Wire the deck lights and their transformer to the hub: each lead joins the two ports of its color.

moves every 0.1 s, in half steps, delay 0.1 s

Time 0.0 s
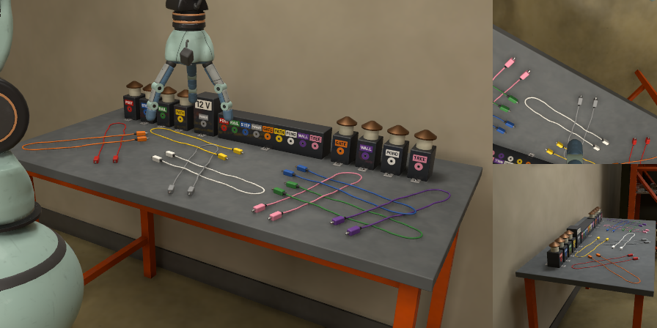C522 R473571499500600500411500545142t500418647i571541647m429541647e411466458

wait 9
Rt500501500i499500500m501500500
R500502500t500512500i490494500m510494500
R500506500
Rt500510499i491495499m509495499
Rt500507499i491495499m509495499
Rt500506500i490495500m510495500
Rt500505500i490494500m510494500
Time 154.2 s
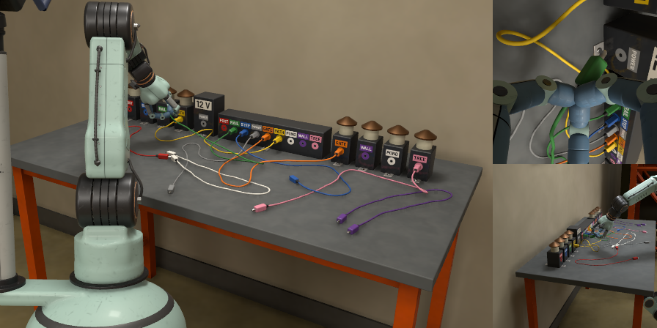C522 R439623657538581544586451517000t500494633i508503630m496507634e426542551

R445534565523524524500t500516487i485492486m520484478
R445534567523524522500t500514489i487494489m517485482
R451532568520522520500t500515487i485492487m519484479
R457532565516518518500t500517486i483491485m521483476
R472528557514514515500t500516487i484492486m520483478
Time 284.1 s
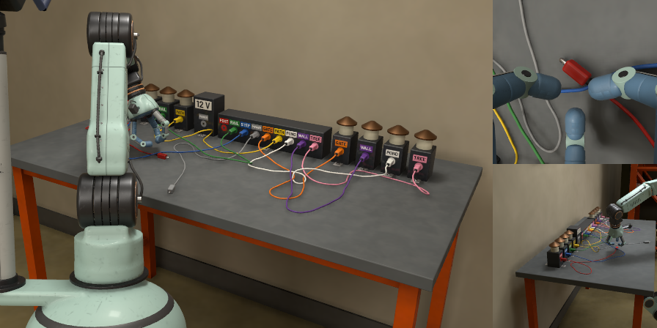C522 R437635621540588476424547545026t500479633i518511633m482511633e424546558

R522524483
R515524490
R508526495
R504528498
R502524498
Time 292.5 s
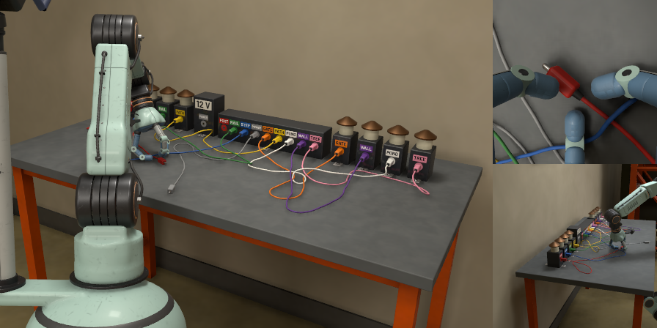C522 R438642614530587462445548568030t500477633i520512632m480512633e426548561

R502504498502502502500t500506500i496498500m504498500
R502508498
R502510498502502502500i496498500m504497500
R500512500t500499500i500499500m501500500
R500512500t500501499i498498498m503498498
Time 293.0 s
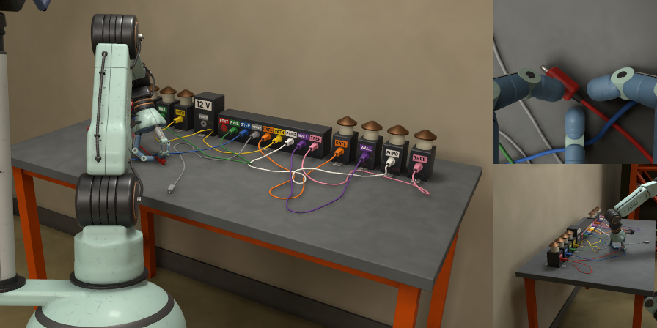C522 R438643613529588463445547570021t500482632i517510632m484509633e426548561

Rt500503499i495497497m505497496
Rt500506498i492496495m508496495
hold
Rt500506499i496498498
hold
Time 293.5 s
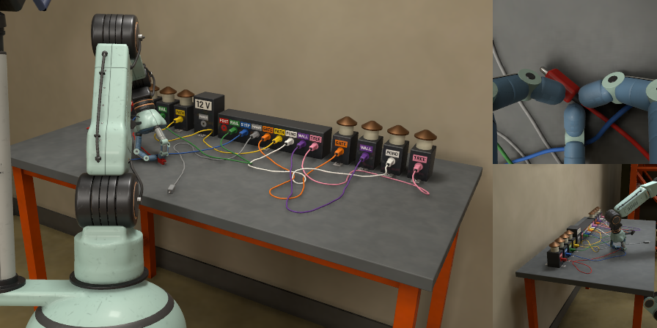C522 R439644613529588463446547570011t500484629i511506628m489506629e426548561

Rt500504501
R498504500i497499499m504498498
R498496500
R498490500t500503501i496498498m505498498
R500482500t500503500m505497498
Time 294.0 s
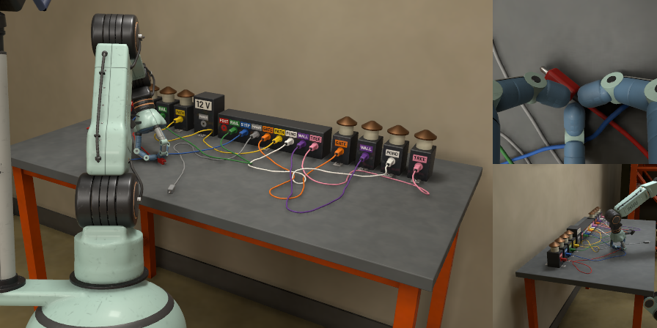C522 R438643613529588463445547570007t500488629i510505629m490505629e426548560

R500476500t500503500i497498499m504498499
R500472500t500503500i497498500
R500474500t500501504i501501505m500501505
R500484500t500501503i500501505
Rt500503502i499500503m501500503
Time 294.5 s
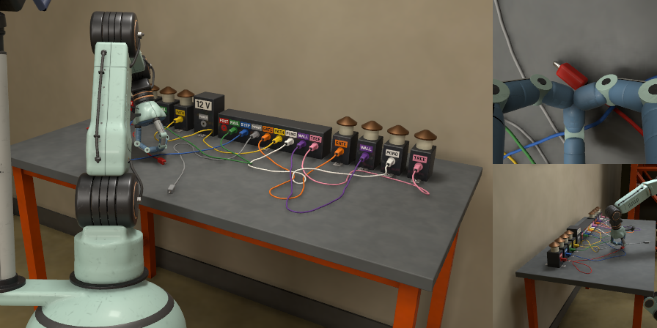C522 R438636613529589463445547570001t500491632i508504631m493504631e426546558

Rt500505501i497498501m504498501
R500500500t500495500i504502500m495503500
Rt500491499i507504499m492504499
Ri506504499
hold
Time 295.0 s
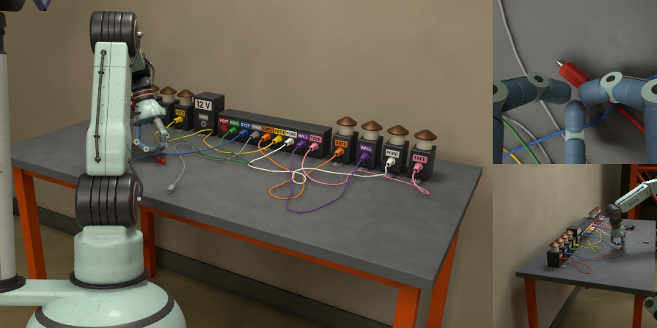C522 R438636613529588463445547570014t500485633i513507632m487507632e426546558

hold
hold
R500502500
R498514500500506500500
R496526500500512500500
R498532500
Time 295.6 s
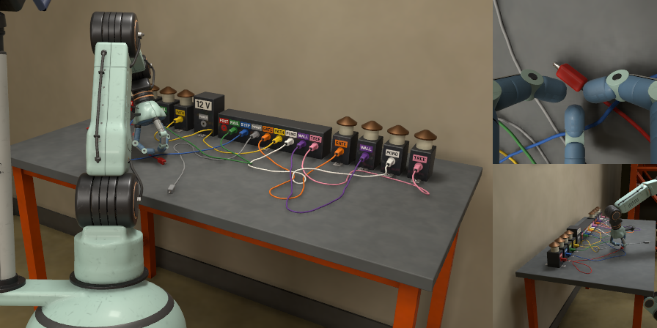C522 R438639613527588462449547572017t500484632i514508632m486508632e426547560

R502530498
R502524498
R500518498
R500516500t500504501i496497500m504498500
Rt500503502
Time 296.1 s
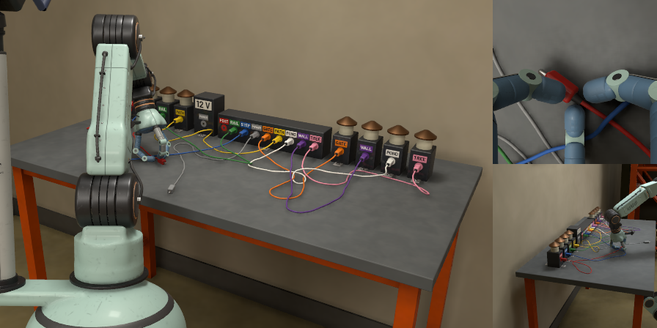C522 R438643613527588462449547572016t500483630i513508632m486508632e426548561

Rt500502502m504498500
Rt500502502i496498500m504497500
Ri496498500m500500499
Rt500498502i496498500m500500499
Ri498499500
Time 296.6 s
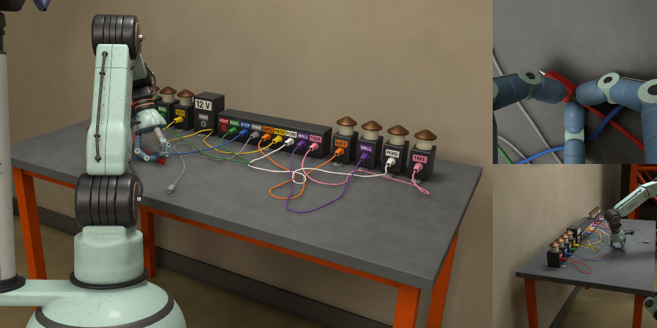C522 R438643613527588462449547572011t500482630i508505633m488506632e426548562

Rt500501501i497498497m504498498
Rt500504500i494497495m508496496
Rt500506499i491496493m510495494
R500508498
R500500498
R502492498
R502484498
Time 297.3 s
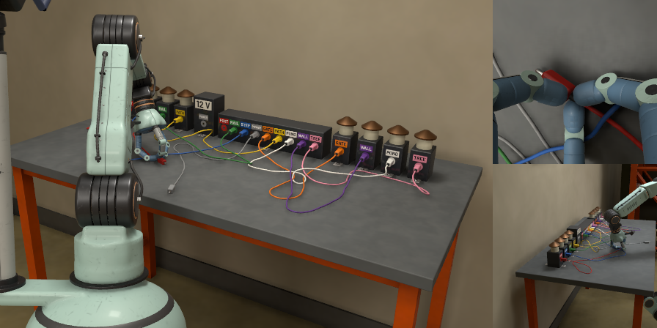C522 R438643613527588462449547572006t500485629i508503632m491505632e426548561

R500476500t500503500i491496493m509496494
R500472500
R500470500m510496494
R500468500t500502500i490496493
R500474500t500502500
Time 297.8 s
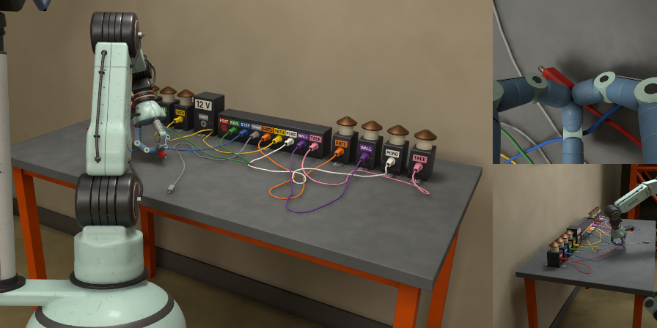C522 R438636613527589462449547572004t500488628i508501632m491503632e426546558

R500486500i489497494m510497494
hold
Rt500501501i488497493
Rt500502500m511497493
R508494495t500505498i484494488m516494489
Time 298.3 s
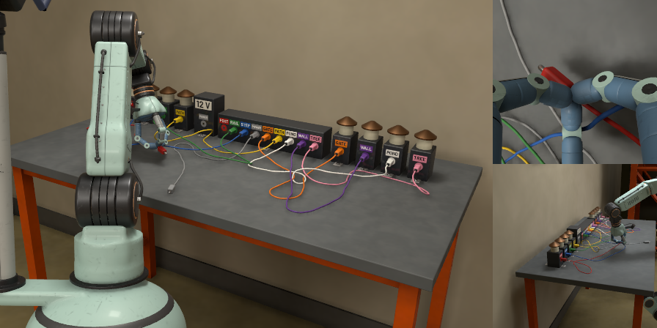C522 R438634613527588462449547572002t500489629i507501633m491502632e426546558

R520484482502494502500t500511494i478491480m522490481
R535474470506488503500t500511493i477490479m522490480
R546466461510480503500t500512492i476490478m522490479
R553460456514474502500m523490479
R557456453516468500500
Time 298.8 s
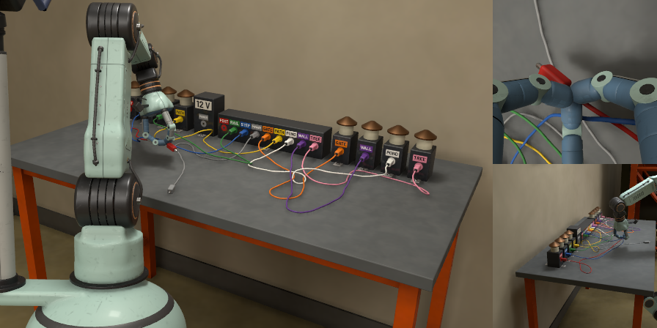C522 R448627605529592472438540568001t500490630i507500633m492501633e428538543

R562454457518462498500t500512492i475490477m523490478
R562454465517458494500
R562456481517456492500t500513491
R557464506513456488500i475489476
R546476531509452487500m524489477
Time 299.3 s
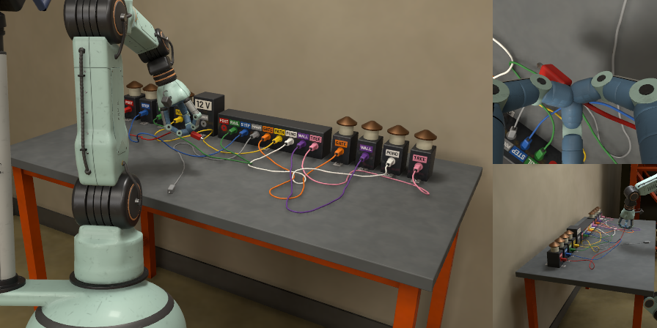C522 R465616600539592501418534545000t500491630i507501634m493502634e426532519

R528490549505450487500
R515502559501448488500
R507508562498446486500i474489475
R503512562498446486500t500513490
R501516562496446484500
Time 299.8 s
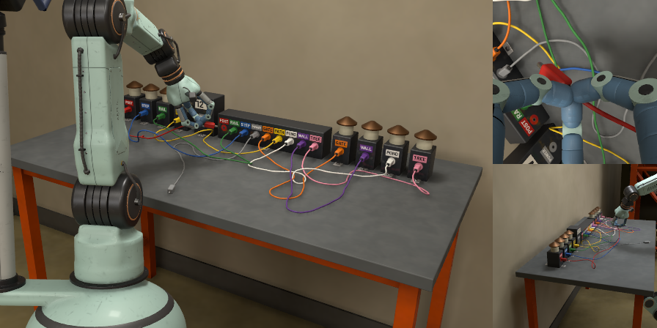C522 R469616615544587522411545501000t500490631i507500634m493501634e426533522

R501520560494448485500
R501522562494448485500
R505524564494450483500
R507528564494450483500
R509534565494452483500
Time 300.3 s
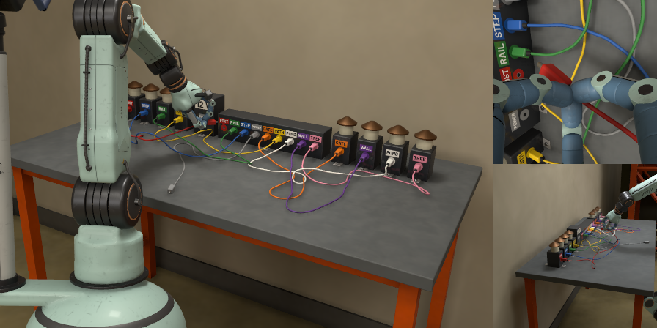C522 R470622633543582537428556458000t500490631i507500634m493501634e428535533

R514540567494454483500
R518544566494458483500
R521544562494466485500
R522540552495476489500
R521534540497486492500
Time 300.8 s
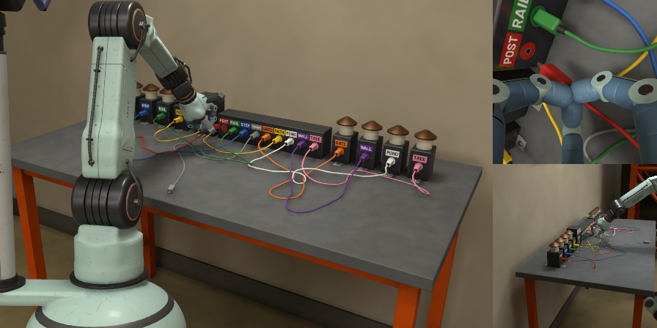C522 R474632650540579546456561434000t500490631i507500634m493501634e432541548

R515522528500492496500
R508510513
R502502502500500500500
hold
hold
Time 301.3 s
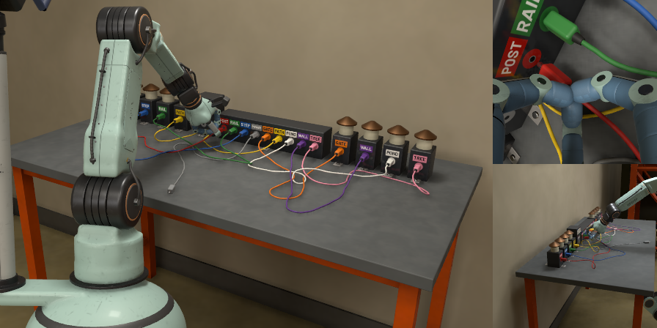C522 R476635654539579547459561432000t500490631i507500634m493501634e433543552

hold
R502500502504502498500
R502500504508504495500
R503500506
R503500508
R505500508
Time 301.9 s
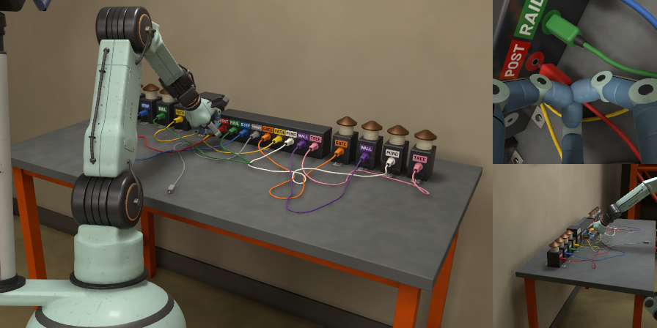C522 R477635655542576549459564435000t500490631i507500634m493501634e433543553

R505500508
R505500511
R508500513
R508500515t500513490
R510500515
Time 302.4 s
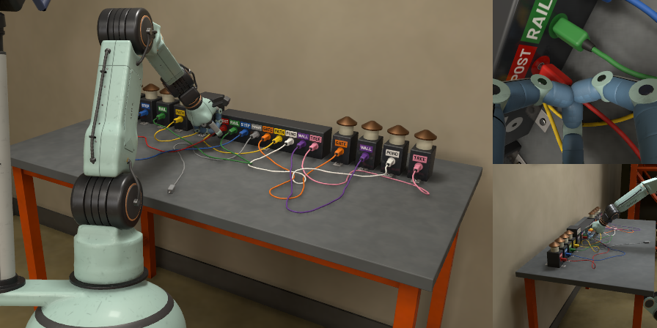C522 R478635656542576549459564435000t500491631i507501634m493502634e434544554

R510502517
R510502517t500513490
R508500513
hold
R505502508m525487476
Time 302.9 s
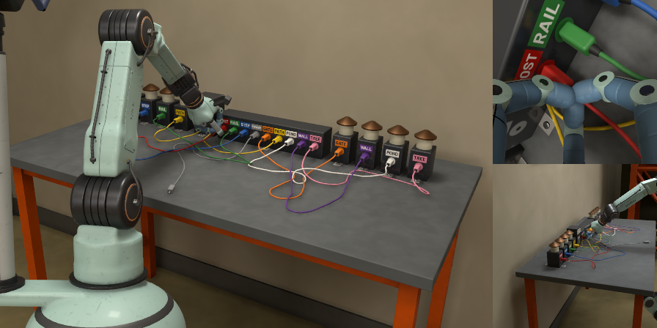C522 R478635658542577549459564435000t500492631i507502635m493503634e434544555

R500502500
R500502498
R498502496i473487474
hold
Rm525488475
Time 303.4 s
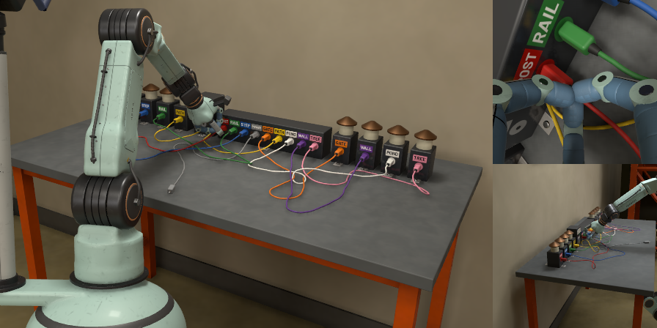C522 R478635657542576549459564435000t500491632i507501635m493502635e434544554

R500502498t500514489
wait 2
R500500498t500509492i480492481m518492482
R500498500t500500498i495500492m504500493
Rt500493501i506507497m494506498
Ri508508497m492507498
Rt500494502i508508500m492507500
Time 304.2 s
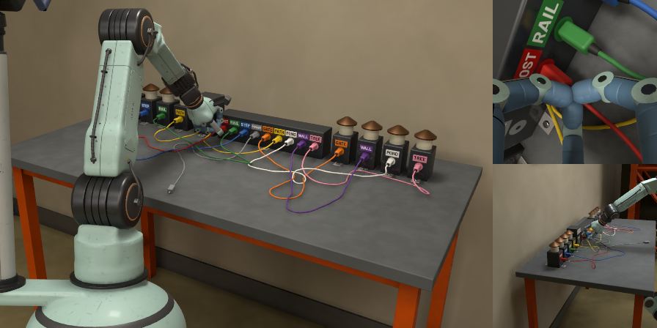C522 R478635657542576549459564435005t500487631i509504632m491504632e434544554

Ri504504501m496503501
R498498498i501501501
R492484485502500502500
R484470468504504504500
R480466452505516509500i500499500
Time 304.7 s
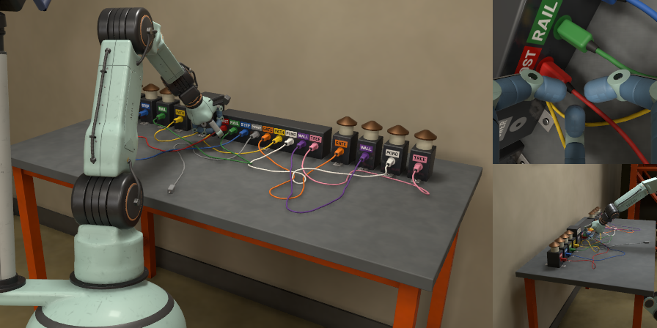C522 R477632655541576550458565436018t500483633i515509633m485509633e433541550

R477472440506530517500
R476480432507542523500
R478486428507550527500
R480492430505554528500
R480494434505556528500
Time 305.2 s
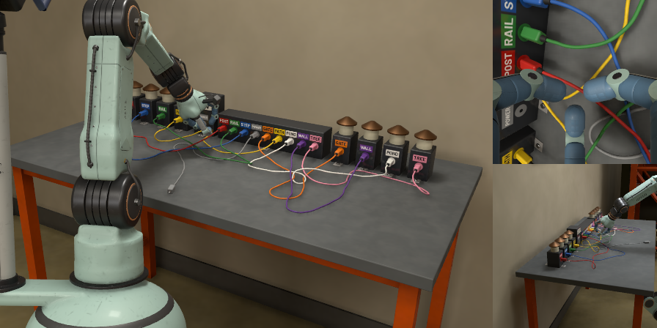C522 R471627637542581541429557460018t500483633i515508633m485509633e429536536

R483496438505560526500
R485496441503560526500
R486500443503560524500
R486500443502560522500
R486500443500562520500
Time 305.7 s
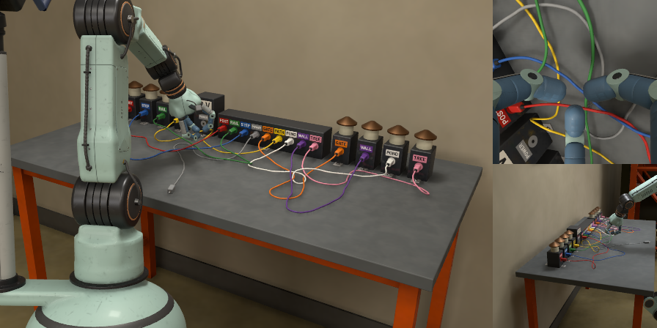C522 R467626620540589522408539508018t500483633i515508633m485509633e428534529

R488500445500562520500
R488500447500562518500
R486502447498562516500
R486502447494562515500
R488502447493562513500
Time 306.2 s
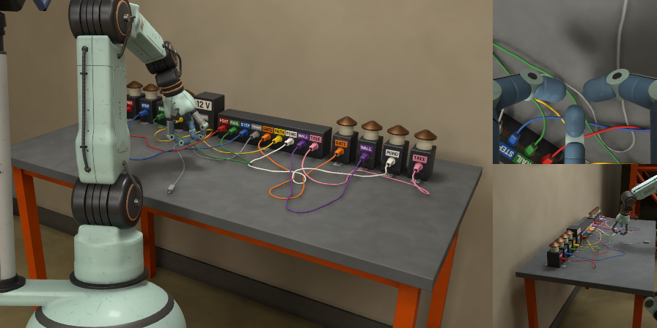C522 R463627605531595501423524559018t500483633i515508633m485509633e427533527

R490502445491564511500
R488504443489564511500
R488506443487562510500
R487506439485562508500
R487506439483560506500
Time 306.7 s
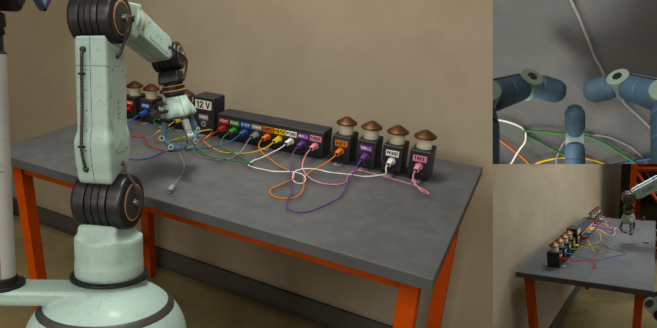C522 R459628588515597478467525591018t500483633i515508633m485509633e427533526

R487508437480558504500
R487512439478550504500
R490514447478542504500
R491518459480530504500
R495520470484518504500
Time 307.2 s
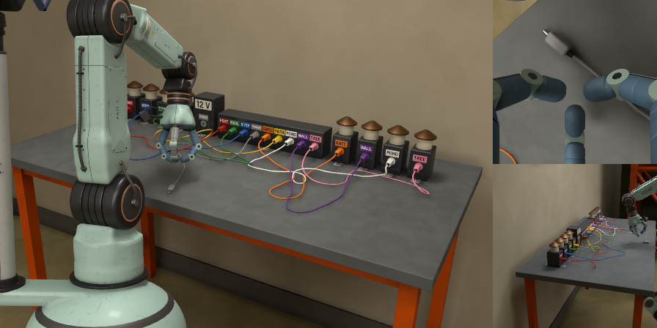C522 R455630572496591458509542590018t500483633i515508633m485509633e427534529

R496514484490510501500
hold
hold
hold
R497514494500494502500
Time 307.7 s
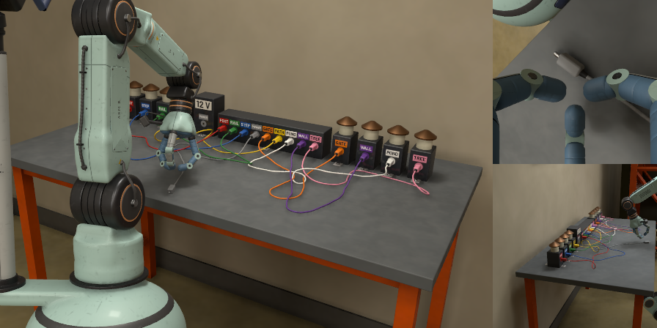C522 R455633569493588453514547587018t500483633i515508633m485509633e428534531

R494528487500492502500
R494534487502492500500
R497534490502494500500
R497532492
R500528496
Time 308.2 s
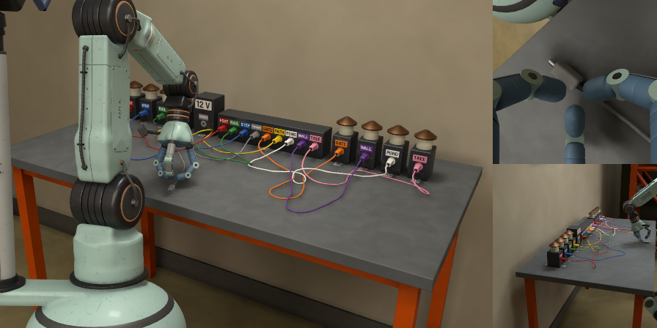C522 R454640566495588454509547588018t500483633i515508633m485509633e429535532

R500522498
R500516500
R500512500t500504501i496498500m505497500
Rt500503502
Ri495498500m505497500
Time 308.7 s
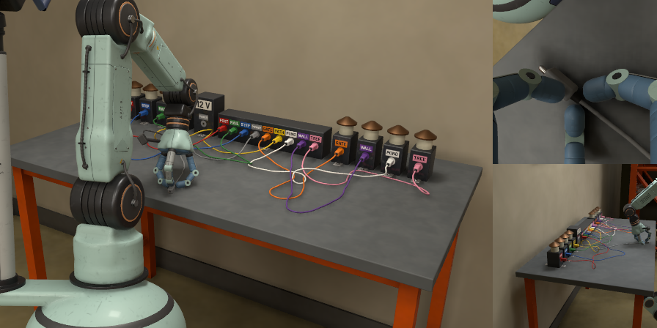C522 R454644566495588453509547588015t500483631i513507633m487507633e429535534

Ri495498500m505497500
Ri496497500m501500499
Ri496497500
Rt500499501i499499499m503499498
Rt500501500i496498497m506497497
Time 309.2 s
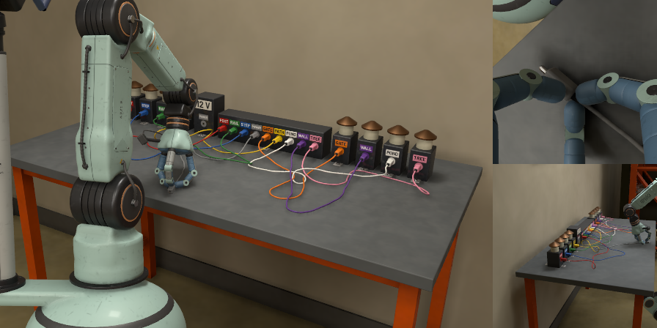C522 R454643566495588453509547588010t500482631i508505633m489506633e429535534

Rt500504498i493496493m509495494
Rt500506498i490495492m511494492
R500508500m510495493
R500500498i491496494
R500492498
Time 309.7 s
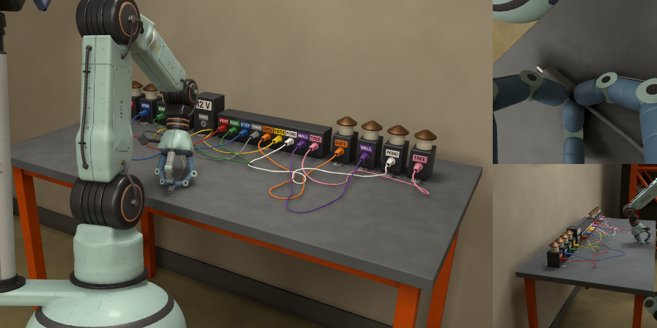C522 R454644566495588453509547588006t500485628i508503632m491504632e429535534

R500484500
R500478500i490496493m510496493
R500474500t500502500
R500470500t500502501m511497494
R500468500
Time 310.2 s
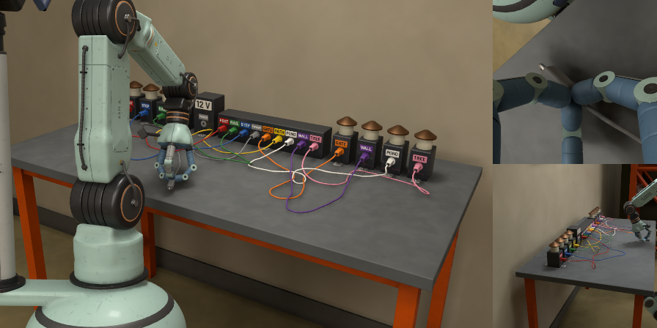C522 R454638566495589454509546588003t500488628i508501632m491502632e428534530

R500470500i489497493m511497493
R500480500t500502500i488497493m512497493
hold
Ri488497493m511497493
Rt500502499
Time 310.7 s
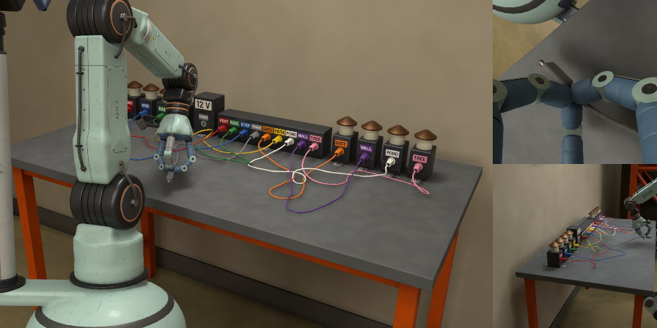C522 R454634566495589454509546588001t500489630i508501633m492501633e427534528

R500498502500498500500t500504498i486496490m514495490
R498486504508492497500t500509494i480492483m520492483
R499472508515484494500t500512492i477491479m523490479
R498466518519476494500i476490478
R498468534520468496500t500512492m523490478
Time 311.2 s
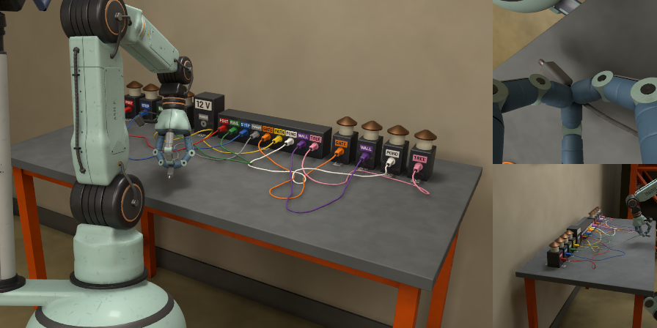C522 R454629568502593462500538593001t500490630i508500633m493501633e424533521

R498472551520458496500
R497478559519452494500m524489477
R497484561515448494500
R497488563513446494500
R499492561511446493500t500513491i475490477
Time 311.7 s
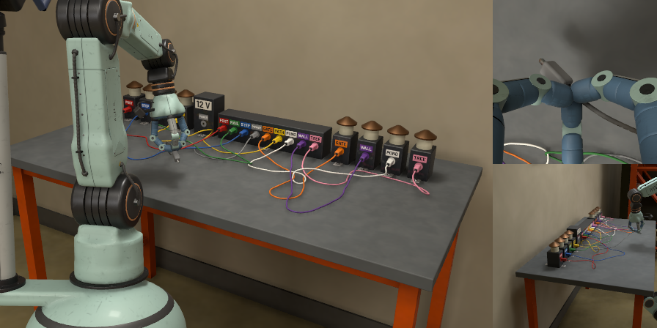C522 R453624584519596482460524588000t500490630i508500634m493501634e425532517

R499494559509446493500
R499496559507446491500
R498498557507448489500
R498498557505446489500t500513490i475489475m525489476
R498498557503446490500
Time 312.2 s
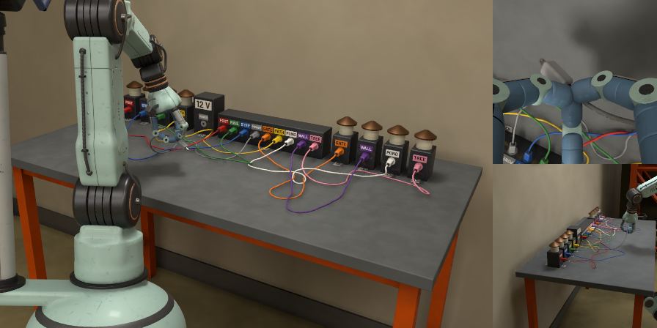C522 R453622601532595501423525559000t500490631i508500634m493501634e427532520

R498498557503446488500
R498500557502446486500
R501502558502448484500
R501502558500448482500
R499502559498448482500
